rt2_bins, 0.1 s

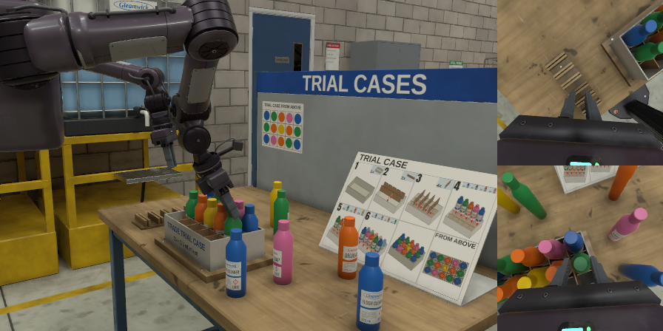R 515 -61 968, 45 -6 -89, -12 -99 0, 38. L 487 357 1017, 17 -12 -98, -57 -82 0, 18. Base. Camera 73 -1027 1290, 44 88 -19, 89 -45 1

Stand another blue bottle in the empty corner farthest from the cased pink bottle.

0 128 128 134 128 128 128 167 128 128 128 128 128 128 213 128 128 128
